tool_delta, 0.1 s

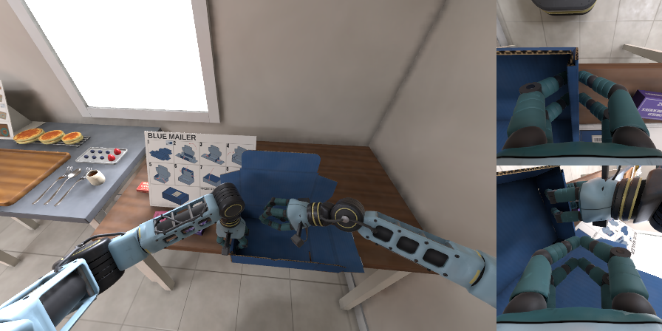R 55 488 315, -81 50 31, -47 -87 18, 0, tips 18 -5 130, 19 8 130, -19 4 130, -19 -9 130. L -52 599 286, -1 100 0, -99 -1 11, 4, tips 19 4 128, 19 -16 130, -19 -15 129, -19 5 129. Base. Head 4 42. Camera 1420, 0 67 74, 100 0 0

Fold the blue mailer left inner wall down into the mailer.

R500493490500498501500t500502499i500496499m500497498r500503498 L501488500500500503496t500490495i500518493m499516493r499485492 B502502506
